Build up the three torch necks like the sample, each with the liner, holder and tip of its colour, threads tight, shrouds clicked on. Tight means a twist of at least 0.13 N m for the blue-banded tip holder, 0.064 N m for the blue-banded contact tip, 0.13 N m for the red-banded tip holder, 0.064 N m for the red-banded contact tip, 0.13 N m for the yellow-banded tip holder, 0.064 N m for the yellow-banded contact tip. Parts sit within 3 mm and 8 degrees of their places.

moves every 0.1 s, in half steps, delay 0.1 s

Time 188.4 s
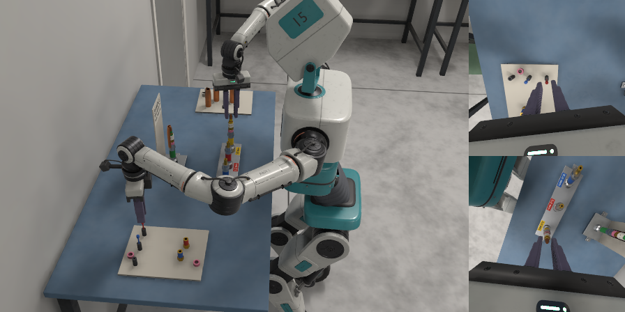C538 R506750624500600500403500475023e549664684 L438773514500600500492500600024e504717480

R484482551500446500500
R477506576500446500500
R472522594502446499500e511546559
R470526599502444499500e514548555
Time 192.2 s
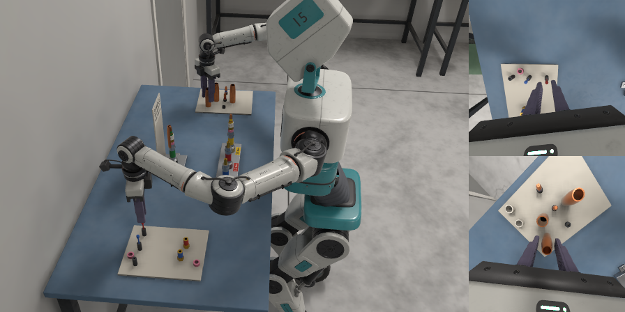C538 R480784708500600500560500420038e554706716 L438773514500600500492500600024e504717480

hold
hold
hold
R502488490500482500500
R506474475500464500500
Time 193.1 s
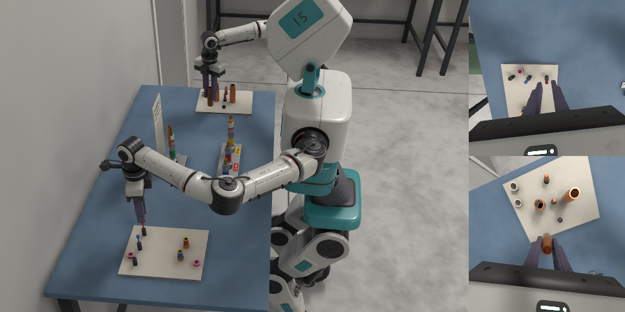C538 R484775696499600501586501450026e556703716 L438773514500600500492500600024e504717480

R528448411499444498500
R528448411499444498500
R528448411499444498500
R528446411497444499500e484468479
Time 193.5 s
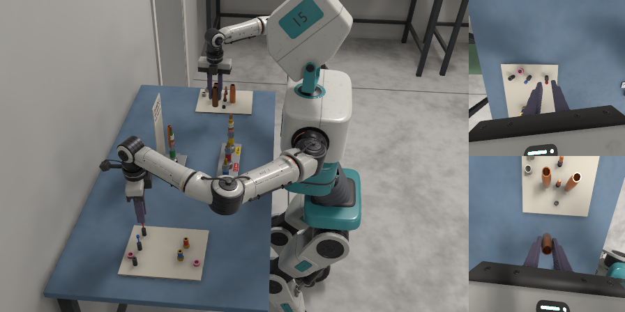C538 R490763676500600501600500491026e555698714 L438773514500600500492500600024e504717480

R528448411497444499500e482464475
R527446409499444498500
R528448411499444498500
R526448412499444498500
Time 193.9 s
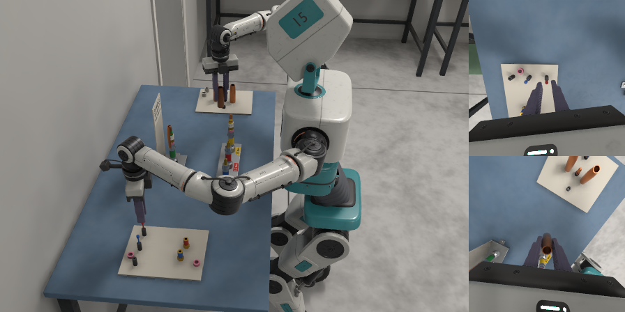C538 R496751656500600501594500534026e551690709 L438773514500600500492500600024e504717480

R528448411500442500500
R528448411498442501500e473464455
R527452413497444499500e474466452
R523456419499446498500e470472452
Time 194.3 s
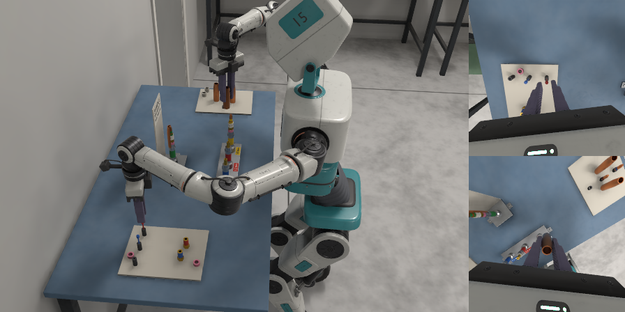C538 R502740636500600500570500572026e544683700 L438773514500600500492500600024e504717480

R517476440500446500500e473486464
R512496459498450501500e479500479
R506506480497464499500
R502506495499480498500
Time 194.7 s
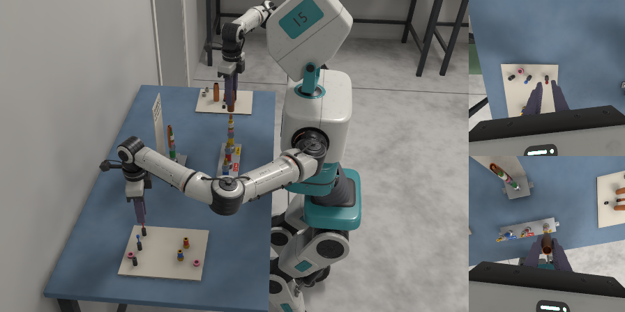C538 R506736624500600500537500593026e539679692 L438773514500600500492500600024e504717480

R500504500500490500500
R500504500
hold
hold
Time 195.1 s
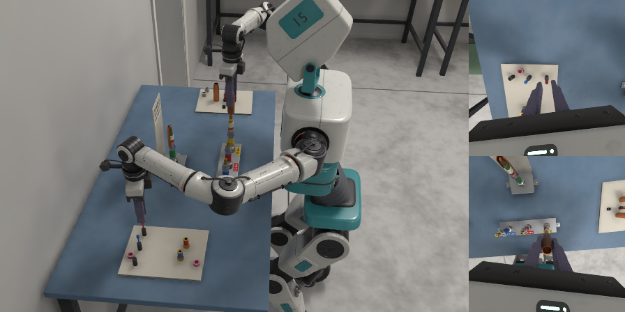C538 R506737624500600500531500595026e538681692 L438773514500600500492500600024e504717480

hold
R500512500
R500528500
R500538500
R500540500
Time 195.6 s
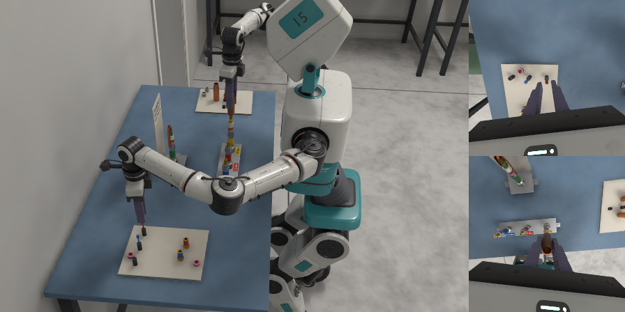C538 R506740624500600500531500595026e537682692 L438773514500600500492500600024e504717480

R500532500
R499522503
hold
R500502500
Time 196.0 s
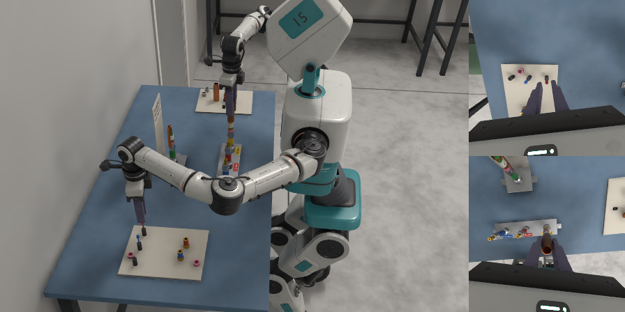C538 R506747624500600500531500595026e536685693 L438773514500600500492500600024e504717480

hold
hold
R500502500
R500506500e502496499
R500510500
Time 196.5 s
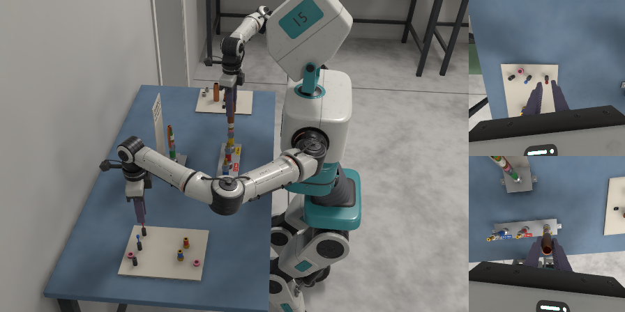C538 R506748624500600500531500595026e536685693 L438773514500600500492500600024e504717480

R500510500
R500512500
R500510500
R500510500
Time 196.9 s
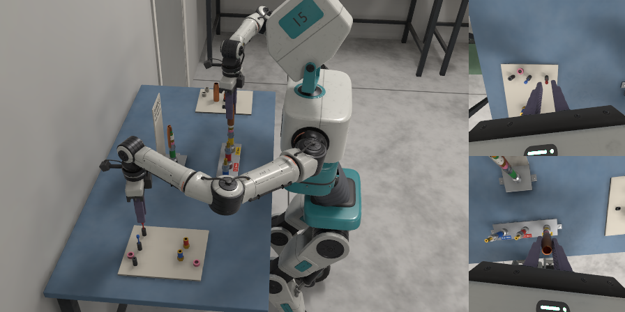C538 R506751624500600500531500595026e535685693 L438773514500600500492500600024e504717480

R502510499
R500512500
R500512500
R500510500
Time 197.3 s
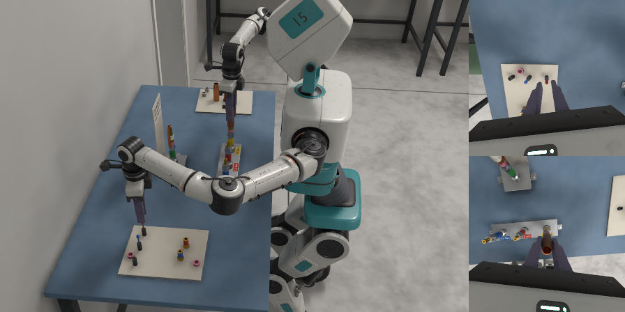C538 R506753624500600500531500595026e535686694 L438773514500600500492500600024e504717480

R500510500
R500510500
R500510500
R500510500
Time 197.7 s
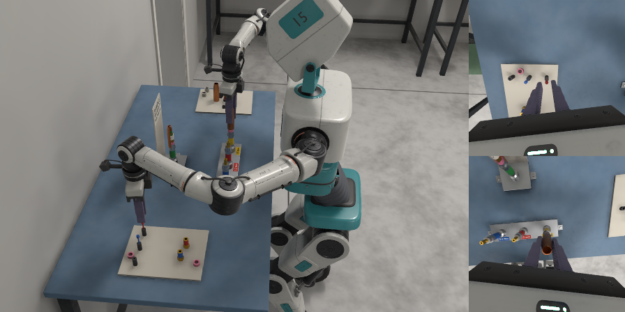C538 R506756624500600500531500595026e534688694 L438773514500600500492500600024e504717480

R500510500
R500510500
R500510500
R500510500
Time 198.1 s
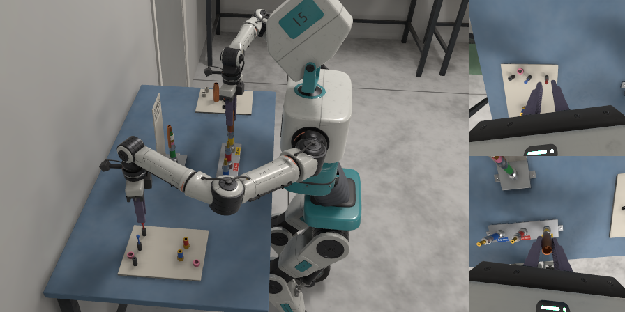C538 R506758624500600500531500595026e534689694 L438773514500600500492500600024e504717480

R500510500
R500512500
R500512500
R500510500
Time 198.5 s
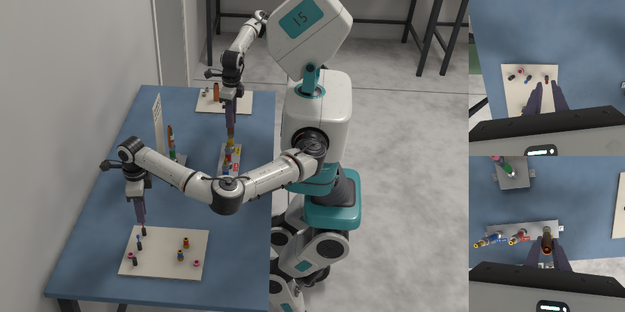C538 R506761624500600500531500595026e533690694 L438773514500600500492500600024e504717480

R500510500
hold
hold
R500502500
R500498500e504492498
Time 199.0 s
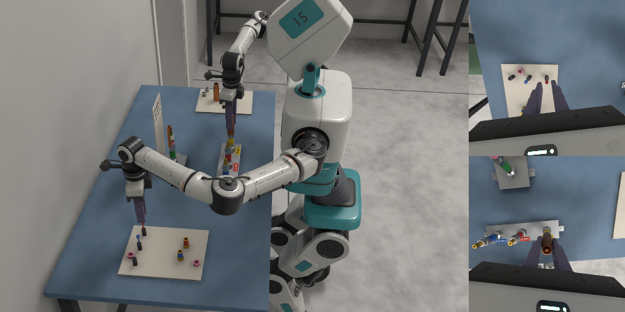C538 R506761624500600500531500595026e533690694 L438773514500600500492500600024e504717480

R500496500
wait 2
R500496500500500500515
R500496500500500500511
hold
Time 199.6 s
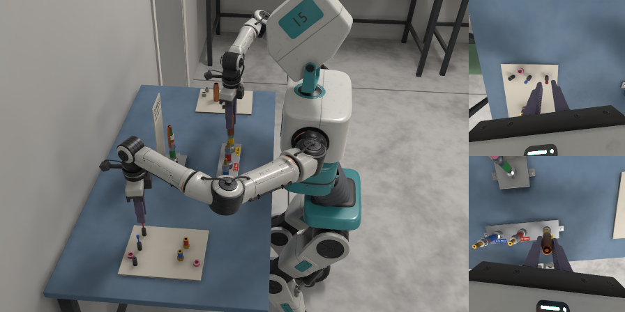C538 R506761624500600500531500595026e533689694 L438773514500600500492500600024e504717480

hold
hold
hold
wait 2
L500516500
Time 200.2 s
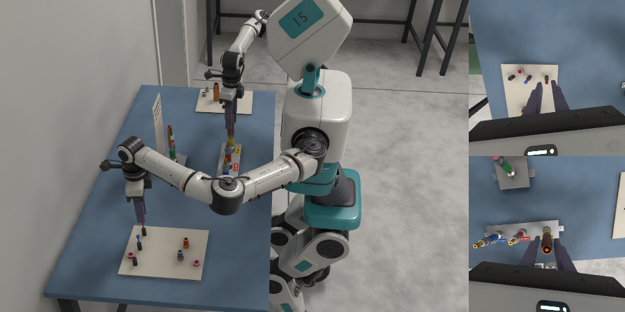C538 R506761624500600500531500595037e533689694 L438773514500600500492500600024e504717480

L500530500
R500502500 L499528498
L499516498
L500506500
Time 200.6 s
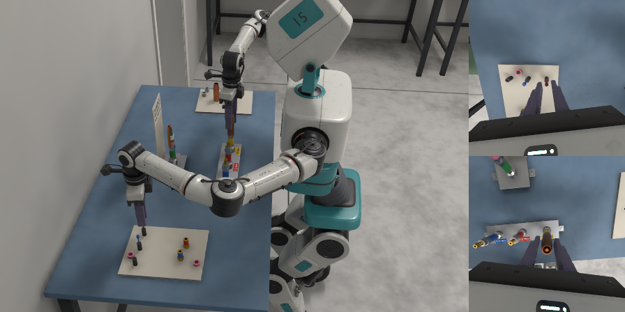C538 R506761624500600500531500595037e533689694 L438778514500600500492500600024e504718480

hold
hold
L500500500500500500483
hold
hold
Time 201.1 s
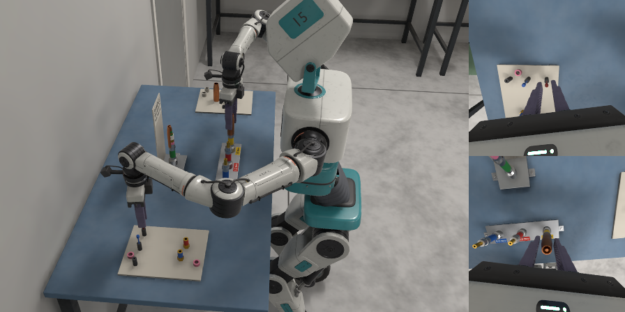C538 R506761624500600500531500595037e533689694 L438779514500600500492500600024e504719480

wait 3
L500502500500500500497
L500502500500500500497
L500502500500500500497
L500502500500500500497
L500502500500500500497
R500496500 L500498500500500500497
R500476500500504500500 L500478500500500500497
R500452500500508500500 L500454500500500500497
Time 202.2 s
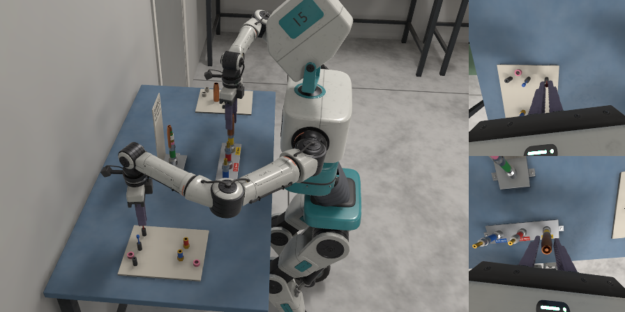C538 R506761624500600500531500595037e533689694 L438779514500600500492500600009e504719480

R500426500500512500500 L503434503
R499408503500514500503e522460490 L509424511500500500497
R497410512500514500500 L526428534
R494430527500514500500 L544440559500500500497e503472503
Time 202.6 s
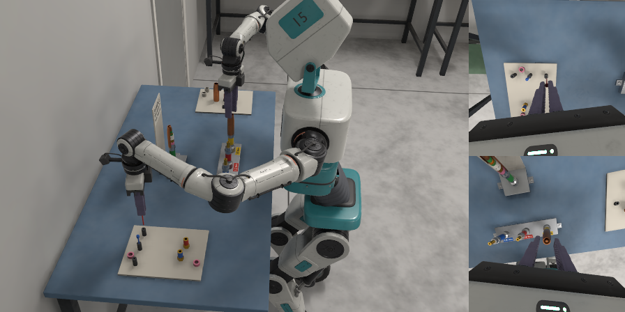C538 R506746624500600500539500592037e537683693 L439766515500600500491500600009e504714481

R485468550502514499500 L554454572500500500497e499472507
R477502572502514499503 L561464578499500498497
R473520587500516500495 L563474581499500498497
R471528596500516500500 L566480584501500497497e494476516
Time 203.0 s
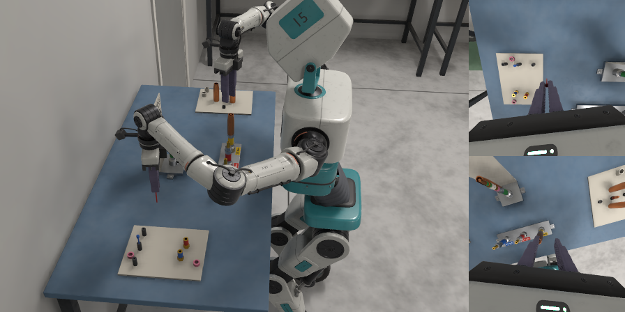C538 R503737635500600500549500587040e542683698 L450754530499600500491500600009e504709482

R471532601500514500500 L566482584502500499497e494468520
R470532599500514500500 L566484584e488476527
R470532599503516501500 L566488584501500497497e484480533
R468530600503514501500 L566488584501500497497
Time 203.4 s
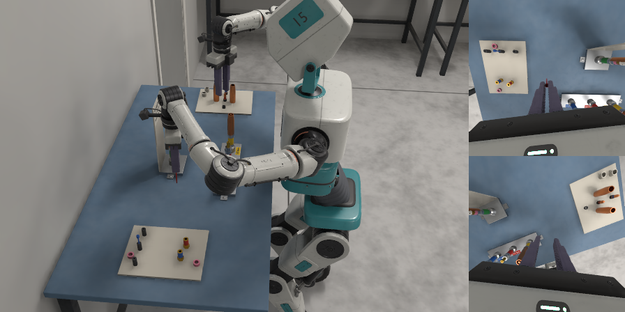C538 R496744656500600499559501581035e549691708 L464750548499600499491500600009e502703487

R468530600503514501500 L566486584502500499497
R471532601502514499500e522522519 L565486585502500499497
R471530601500514500500e517516514 L565486585501500497497
R470528599501516502500 L566486584501500497497
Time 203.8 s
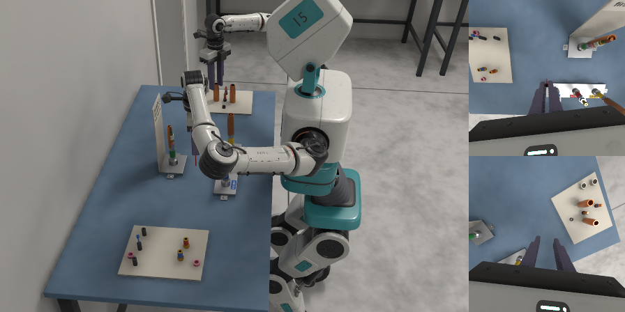C538 R490751679501600499567500574035e554698714 L479747567499600500491500600009e498698497

R470530599503516501500 L566488584
R467532598503514501500 L566490582502500499497e493470571
R467532598501514502500 L563492581e497470571
R470530599501514502500 L558496575502500499497
